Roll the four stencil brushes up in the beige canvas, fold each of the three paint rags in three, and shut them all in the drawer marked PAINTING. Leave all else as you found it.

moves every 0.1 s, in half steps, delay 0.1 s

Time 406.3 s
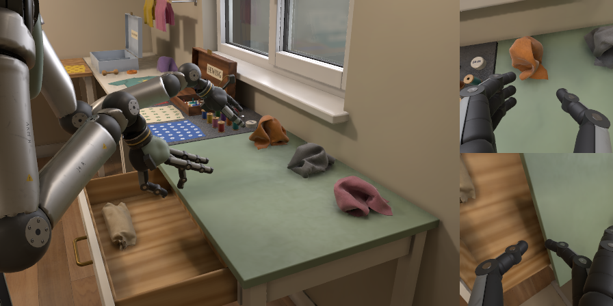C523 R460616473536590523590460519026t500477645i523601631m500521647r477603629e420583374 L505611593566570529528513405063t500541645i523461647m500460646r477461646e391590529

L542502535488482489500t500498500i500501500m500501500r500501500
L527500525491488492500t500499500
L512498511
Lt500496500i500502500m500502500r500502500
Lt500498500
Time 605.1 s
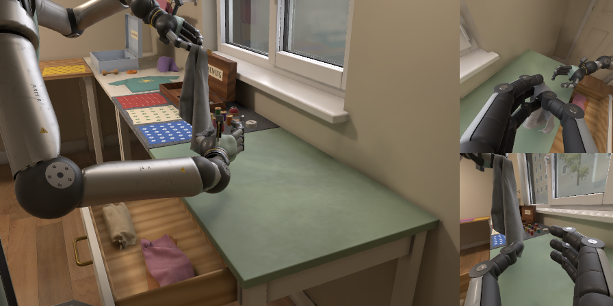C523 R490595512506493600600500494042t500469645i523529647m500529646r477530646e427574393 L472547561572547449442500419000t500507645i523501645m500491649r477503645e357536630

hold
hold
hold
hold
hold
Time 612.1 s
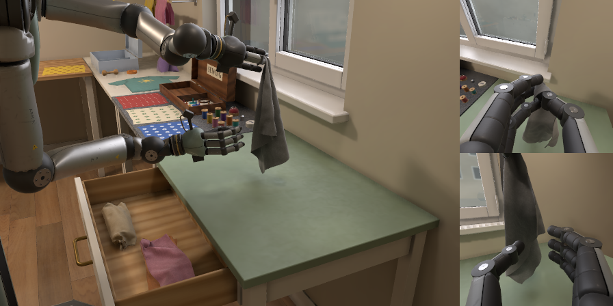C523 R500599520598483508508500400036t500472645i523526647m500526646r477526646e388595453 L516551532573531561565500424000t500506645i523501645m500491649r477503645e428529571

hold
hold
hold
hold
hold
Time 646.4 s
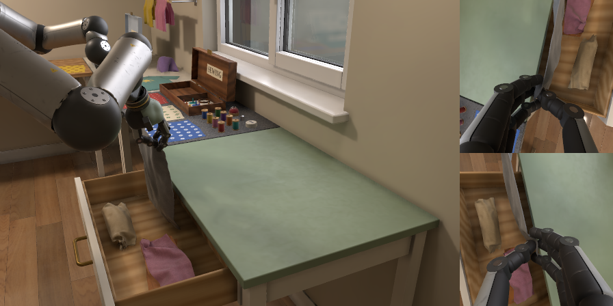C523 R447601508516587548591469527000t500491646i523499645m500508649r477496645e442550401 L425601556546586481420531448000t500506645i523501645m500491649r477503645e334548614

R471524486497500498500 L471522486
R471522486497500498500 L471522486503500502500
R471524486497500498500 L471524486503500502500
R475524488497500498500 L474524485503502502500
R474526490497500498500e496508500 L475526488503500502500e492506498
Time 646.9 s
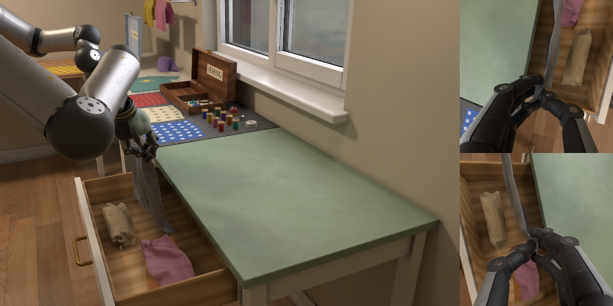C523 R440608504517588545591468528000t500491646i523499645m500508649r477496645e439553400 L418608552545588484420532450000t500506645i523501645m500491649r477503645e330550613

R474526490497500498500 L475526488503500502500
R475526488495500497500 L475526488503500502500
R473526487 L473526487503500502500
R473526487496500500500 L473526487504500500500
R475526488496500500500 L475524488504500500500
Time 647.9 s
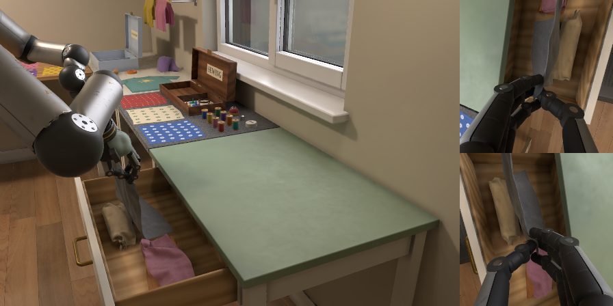C523 R429620499520590539590468530000t500491646i523499645m500508649r477496645e435559399 L406620547543590489419533452000t500506645i523501645m500491649r477503645e325555611

hold
hold
hold
hold
hold
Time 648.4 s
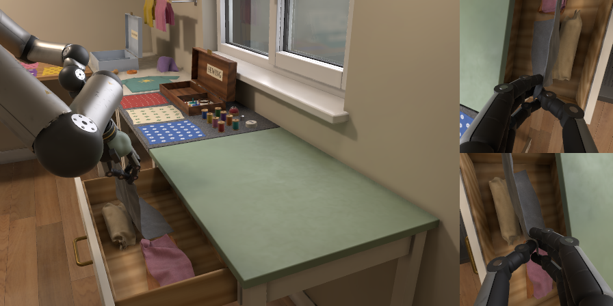C523 R429620499519590539590468530000t500491646i523499645m500508649r477496645e435559399 L406620547543590489419533452000t500506645i523501645m500491649r477503645e324555611

hold
R502502501501500498500 L503504499
R505508503 L508510502501500498500
R515516506500500496500 L517516507504500498500
R526520510500502491500 L524518511506498494500
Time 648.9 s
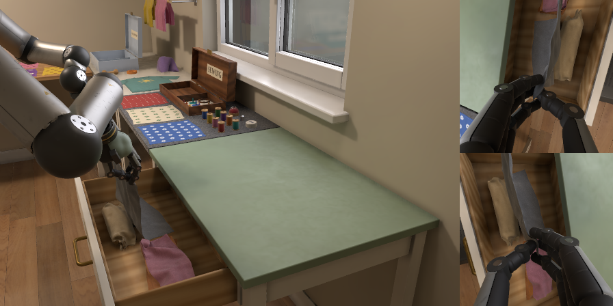C523 R429621499520590539590467530000t500491646i523499645m500508649r477496645e434560399 L407621548543590490419533452000t500506645i523501645m500491649r477503645e324556611

R530522512500502491500 L527520513506498494500
R530520512500502491500 L527522513506498494500
R530520512500502491500 L530522512506498494500
R529520514502502492500 L530520512507498492500
R529520514502502492500 L530520512507498492500
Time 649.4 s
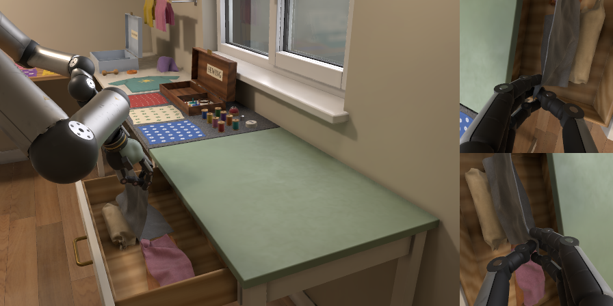C523 R437627503527588539587460528000t500491645i523499645m500508649r477496645e433562399 L415627551547588495422539452000t500506645i523501645m500491649r477503645e325559608

R530520512500502491500 L528520511506498494500
R530520512501502489500 L527520513506498494500
R528520511503502490500 L529520514507498492500
R528522511502502492500e504498509 L530522512507498492500e510506494
R527520513500502491500e507498513 L526522510506498494500
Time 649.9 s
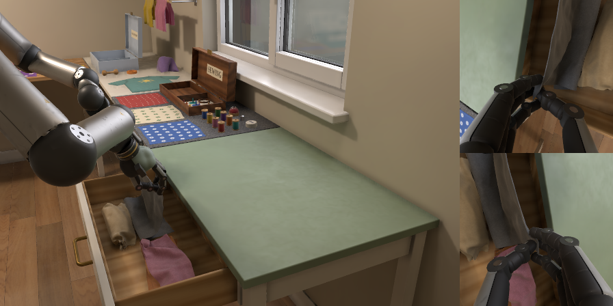C523 R446634507535585539584453526000t500491645i523499645m500509649r477496645e432564400 L424633556552585501425547453000t500506645i523501645m500491649r477503645e325562606

R524520511500502491500e505502512 L524520511504498493500
R517522507502502492500e502504508 L517520507504498493500
R503522502501502494500e500504504 L504522500506498494500
R492522498501502494500 L494524494
R489524496 L490524494502500497500
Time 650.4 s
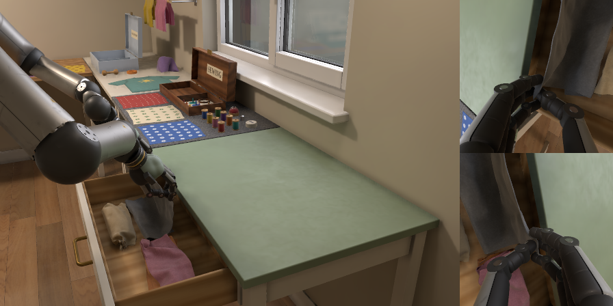C523 R451640510541582539581447524000t500491645i523499645m500509649r477496645e432564402 L429640558557582506428553454000t500506645i523501645m500491649r477503645e327564604

R490524494500500496500 L489524496503500495500
R491520495501500494500 L490518497505498496500
R493512496 L493512496
R497504498 L495506497501500498500
hold
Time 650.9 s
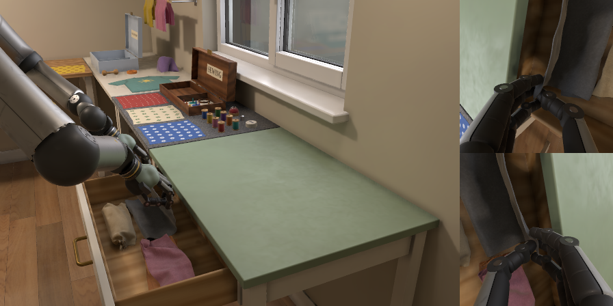C523 R449646509545580539579444523000t500491645i523499645m500509649r477496645e432565403 L427646557559580509430556455000t500506645i523501645m500491649r477503645e326566603

R498500499
hold
hold
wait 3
R497502498 L498504499
R497508498 L497508498499500502500
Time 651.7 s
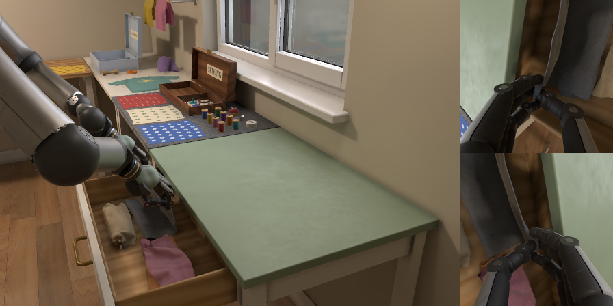C523 R449646509545580540579444523000t500491645i523499645m500509649r477496645e432565403 L427646557559580508431556455000t500506645i523501645m500491649r477503645e325566603

R495514497499500502500 L493514496
R490518497498500503500 L491518495499500502500
R489518496496498507500 L490518494499502506500
R487516495495498509500 L488516493496502511500
R486514492494498510500 L485514494495502513500
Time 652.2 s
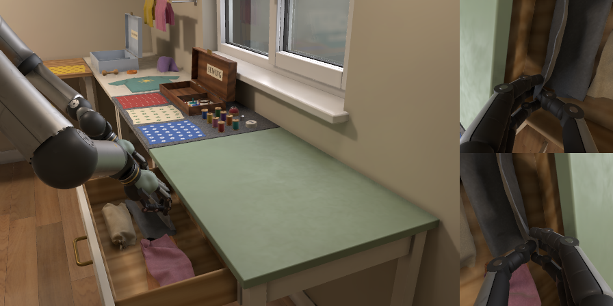C523 R447650508542583538581447525000t500491645i523499645m500509649r477496645e430566403 L425650556556582507428553455000t500506645i523501645m500491649r477503645e326567602

R484514491493498512500 L483514493495504513500
R484514491492496514500 L483512493497504514500
R483514493492496514500e500504512 L483512493497502514500
R483514493493498512500 L486514492497502514500
R483514493491498511500 L484516491497504514500
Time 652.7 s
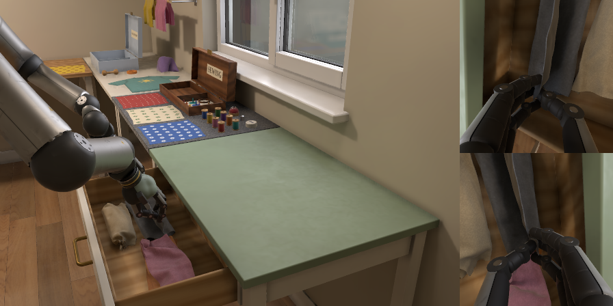C523 R443655506531589533586459531000t500491645i523499645m500509649r477496645e429568405 L421655554545589502421541455000t500506645i523501645m500491649r477503645e327568600

R485516494490498513500 L485514494497502514500
R485516494490498513500 L485514494497502514500
R485516494491498511500 L488514493497502514500e523504492
R486514492491496511500 L488516493497502514500
R490512494494498510500 L488512493498502512500
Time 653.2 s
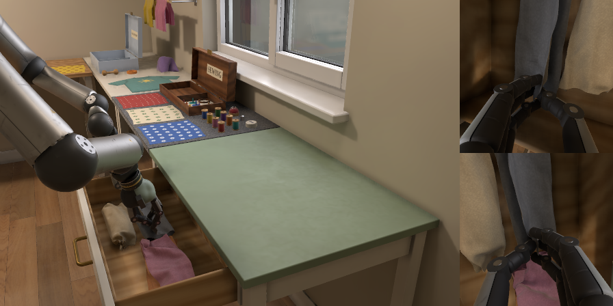C523 R439660504520594526589471535000t500491645i523499645m500509649r477496645e428571409 L417659552533594498415529456000t500506645i523501645m500491649r477503645e331570598

R492508498496498507500 L490508497498502508500
R495504497 L495502497
L498500499499500502500
hold
hold
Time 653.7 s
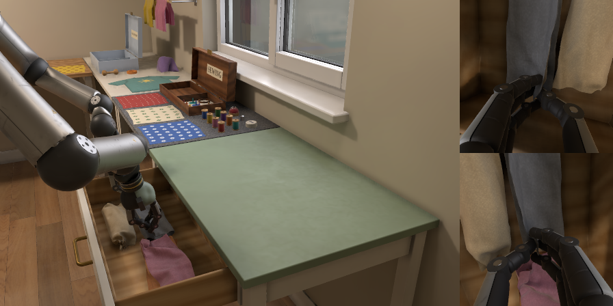C523 R438661503516596524590476537000t500491645i523499645m500509649r477496645e428571411 L416661552528596496413524456000t500506645i523501645m500491649r477503645e333571597

hold
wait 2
R493500496 L491500495
R485500494 L486500492
L487500495
hold
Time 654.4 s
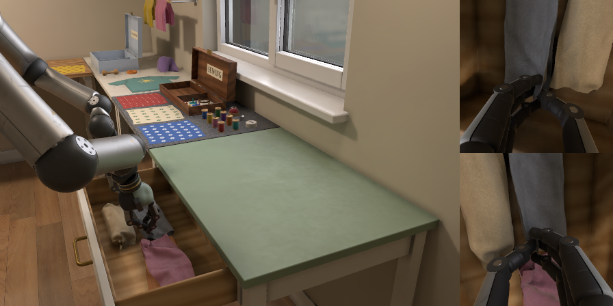C523 R436661503516596524590476537000t500491645i523499645m500509649r477496645e428572410 L414661551528596496413524456000t500506645i523501645m500491649r477503645e332571597

hold
hold
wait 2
Lm500510496
Rt500504497i500505501m500494497r500506501 Lt500498498i500495501m500505497r500495501
Rt500494499i500514502m500504498r500515502 Lt500508500i500486502m500496498r500485502
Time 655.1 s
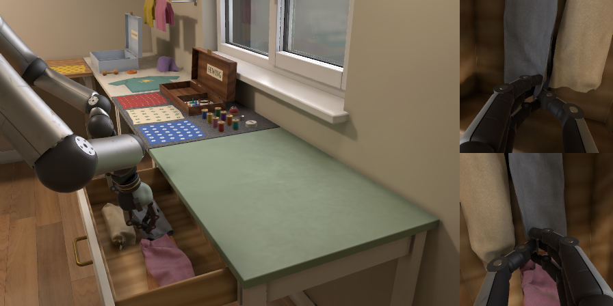C523 R436661503516596524590476537000t500491645i523499645m500509649r477496645e427572410 L414661551528596496413524456000t500506645i523501645m500491649r477503645e332571597

Rt500488500i500514501m500511498r500522502 Lt500515500i500486501m500490498r500484501
Rt500487500i500515501m500512498r500518501 Lt500516500i500485500m500489498r500481501
Ri500512500r500512500 Lt500512500i500489500
Rt500495500m500504500r500506500 Lt500506501m500496500
Ri500504500 Lt500502500
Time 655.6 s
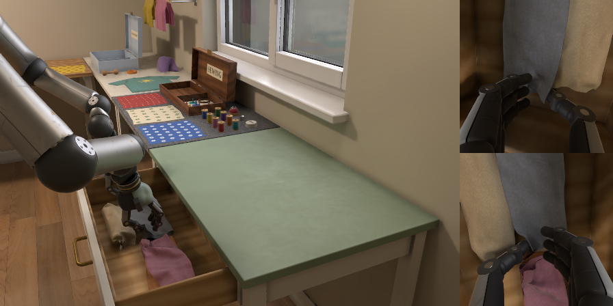C523 R436661503516596524590476537022t500479645i523517646m500519646r477518646e427572410 L414661551528596496413524456022t500521645i523483646m500481646r477482646e332571597

Li500498500
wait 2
R495498497t500498500i500503500m500502500r500503500 L497496498t500502500i500497500m500498500r500497500
R493496496i500502500r500502500 L493494496i500498500r500498500
R490492494t500495500i500505500m500505500r500505500 L490492494t500505500i500495500m500495500r500495500
R488490493t500499500i500501500m500501500r500501500 L487492495t500502500i500498500m500498500r500498500
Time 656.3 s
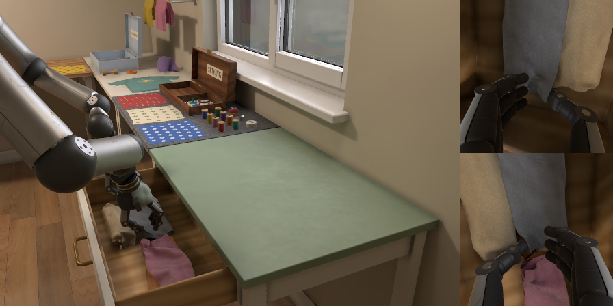C523 R435661502516596524590476537026t500477645i523521646m500521647r477521647e427572410 L413661550528596496413524456026t500523645i523479646m500479647r477479647e332571597

R485490494t500496500i500504500m500504500r500504500 L487490495t500505500i500496500m500496500r500496500
R485488494t500499500i500501500m500501500r500501500 L485488494t500502500i500498500m500499500r500498500
R487484495501502498500t500495500i500505500m500505500r500504500 L488484493501500498500t500505500i500495500m500495500r500495500
R490480494t500493500i500507500m500507500r500507500 L490478494502500497500t500507500i500493500m500493500r500493500
R490474494502500497500t500492500i500508500m500508500r500508500 L491472495503500495500t500508500i500493500m500492500r500493500
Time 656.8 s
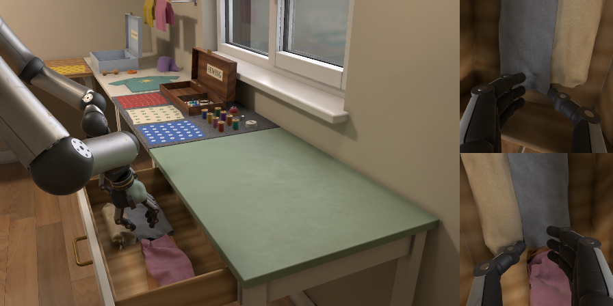C523 R432658501516596524590475537034t500474645i523525646m500525647r477525647e427572408 L410658549529596496413524456035t500527645i523474646m500475647r477474647e329570598

R491468495501500494500e508492491 L491470495503498495500
R490466497501502494500t500496500 L491468495503498495500t500503500r500497500
R491464495503502495500 L490466497501500494500
R493460487504500493500 L487458502502500492500
R497450480508502491500 L485450506503498490500e480476523
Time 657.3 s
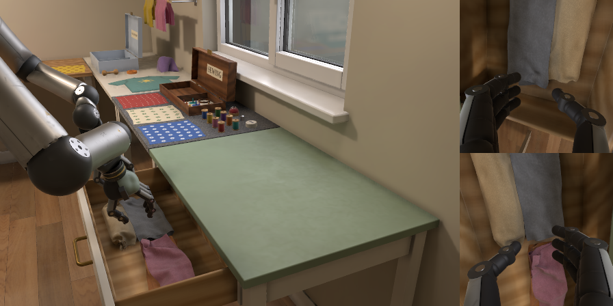C523 R430650500521594526589471535049t500466645i523533646m500533647r477533647e427570405 L408650548533594499415529456049t500534645i523468646m500467647r477467647e326569600

R500442475509502489500 L483442509502496488500e473468528
R501436470509502489500 L481436512502498485500e464462530
R502434469510502490500 L480434514502498485500
R502436469510504490500 L481436517502498485500
R500448475508502491500 L484448512502498488500
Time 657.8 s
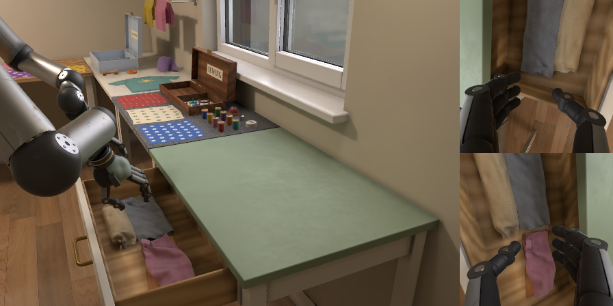C523 R430634493530590533586460531049t500466645i523533646m500533647r477533647e427564392 L404634551544590501420540455049t500534645i523468646m500467647r477467647e317560608

R501462482505502491500e502474471 L489462507500498491500
R500480491 L495480504
R499494497 L499492502501500498500
L498500499
hold
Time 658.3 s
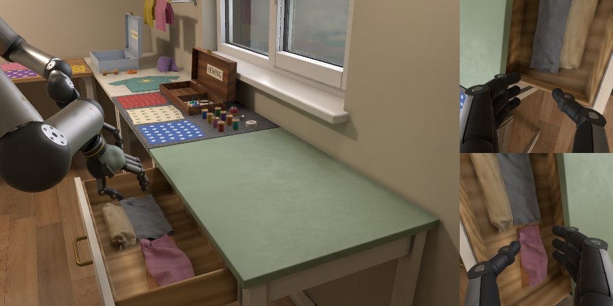C523 R431626489535586536584454528049t500466645i523533646m500533647r477533647e427559386 L401626553550586503424546454049t500534645i523467646m500467647r477467647e311554611

hold
R491502488502500497500t500501500i500499500m500499500r500499500 L498498499
R483506477503500495500t500502500m500498500r500498500
R477506471504500493500t500501500m500499500r500499500
R478504474504500493500t500506499i500497500m500497500r500497500
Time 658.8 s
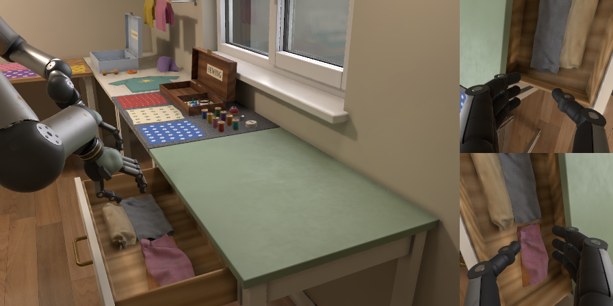C523 R429627487537586536584452527048t500466645i523532646m500532647r477532647e426556382 L401626553550586503424546455049t500534645i523467646m500467647r477467647e311554611

R482504471502502492500t500502500i500499500r500499500
R483504474502502492500t500503500i500496500m500496500r500496500
R483506470502502492500t500504500i500495500m500495500r500495500
R482506467502502492500e472526496
R479506463503502490500i500499500r500499500e462534494
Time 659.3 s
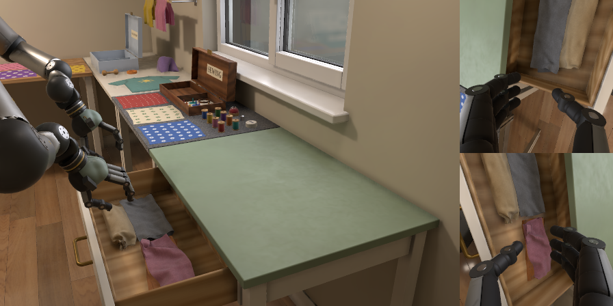C523 R424628480542583538581447526040t500470645i523529646m500528647r477529647e423554377 L401626553550586503424546455049t500534645i523467646m500467647r477467647e311554611

R474508460504502489500t500501500i500499500r500499500e460532493
R469512453503504486500t500504500i500497500m500496500r500496500e457530492
R464514445503504486500t500505500i500496500m500494500r500495500e445524483
R462514442503504486500t500505500i500496500r500495500e434514470
R464516443503504483500t500505500i500496500m500494500r500495500e432510466
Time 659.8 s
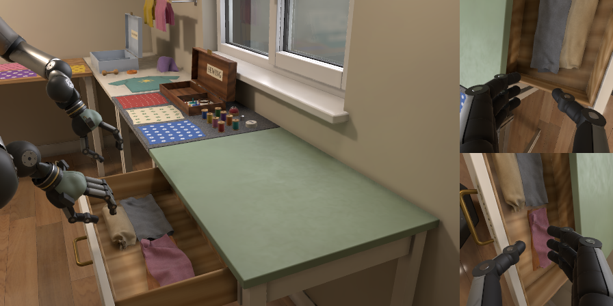C523 R416631468550577540576439522031t500474645i523525646m500523647r477524647e411561373 L401626553550586503424546455049t500534645i523467646m500467647r477467647e311554611

R467518449503504483500t500505500i500496500m500495500r500495500e438508472
R471524458503502483500t500505500i500496500m500495500r500495500e444510482
R479532468499502481500t500505500i500496500r500495500e447518493
R483536472497502480500t500505500i500496500m500496500r500495500e446524502
R484538475497502480500t500505500i500496500r500495500e447524504
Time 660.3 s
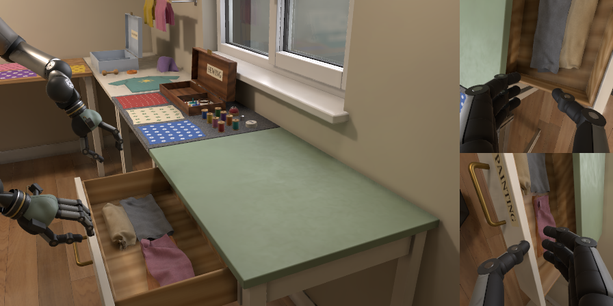C523 R409637456562568540566428519017t500481645i523519646m500516647r477517647e395564367 L401626553550586503424546455049t500534645i523467646m500467647r477467647e311554611

R485538478497502480500t500505500i500496500m500495500r500495500e446522506
R485540478497502480500t500504500i500496500r500496500e444522510
R487540479497502480500t500505500i500496500m500494500r500495500e443524511
R488540480497502480500t500505500i500496500m500494500r500495500e444524514
R493538484497502485500t500505500i500496500m500494500r500495500e450520515
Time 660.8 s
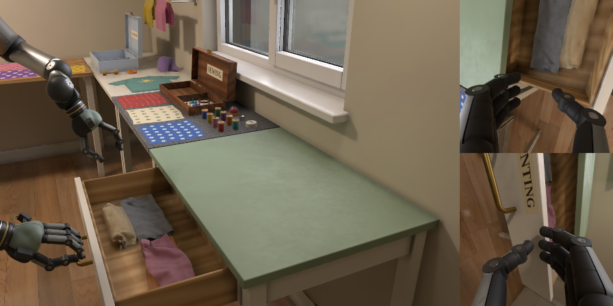C523 R405648449575555537552417520005t500487645i523514646m500510647r477511647e380570369 L401626553550586503424546455049t500534645i523467646m500467647r477467647e311554611

R496538491t500505500i500495500r500495500e459512511
R500538496499500497500t500504500i500495500e467508509
R504536498i500495500m500498499e472508509
R506536501t500501499i500498500e474510510
R508536502t500504498m500496498r500498499e474510513
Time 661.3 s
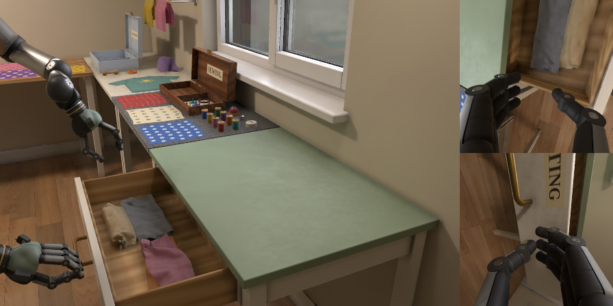C523 R405658447579550536545413521000t500492645i523507647m500507648r477504647e369574372 L401626553550586503424546455049t500534645i523467646m500467647r477467647e311554611

R505532503e479508513
R505524503
R504516500
Rt500504499
hold
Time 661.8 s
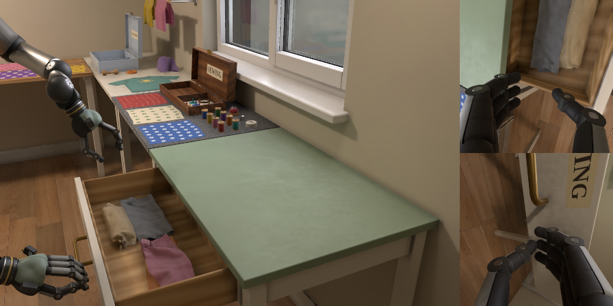C523 R407666448579550536545413521000t500492645i523506647m500507647r477503646e365576375 L401626553550586503424546455049t500534645i523467646m500467647r477467647e311554611

hold
R502498501
R505498503
R511500504
R515500506t500503498
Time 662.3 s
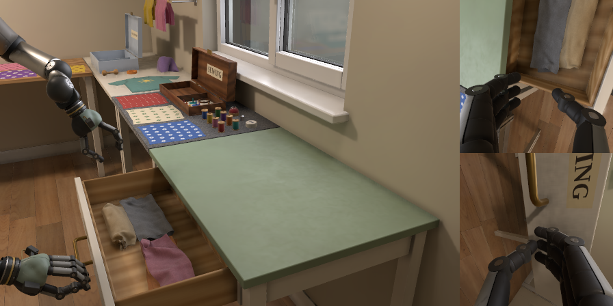C523 R408666449579550536545413521000t500493645i523506647m500507648r477503646e365577375 L401626553550586503424546455049t500534645i523467646m500467647r477467647e311554611

R517498507
R517498507
R520500509
R527500513t500503499m500497499
R539498517t500503499
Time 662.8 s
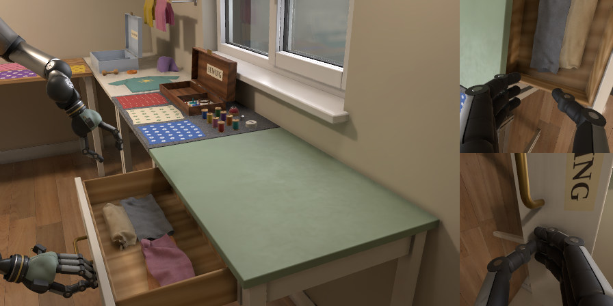C523 R412666450579550536546413521000t500492645i523506646m500505646r477503646e367577376 L401626553550586503424546455049t500534645i523467646m500467647r477467647e311554611

R542498519i500501500
R542500519t500503498m500499500
R540500518
R539500517t500502498
R539498517m500500499
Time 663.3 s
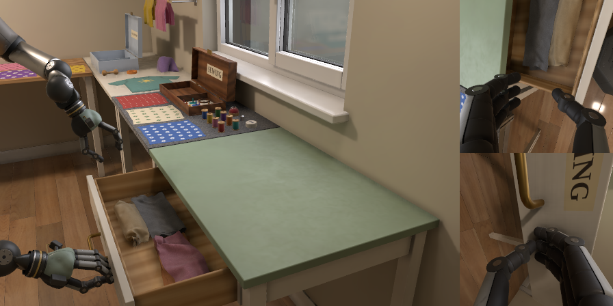C523 R421666454579550536545413521000t500491645i523505646m500505646r477503646e371578377 L401626553550586503424546455049t500534645i523467646m500467647r477467647e311554611

R540498518m500501500
R540500518
R540500518
R540498518t500502499e525506509
R540498518e526506510
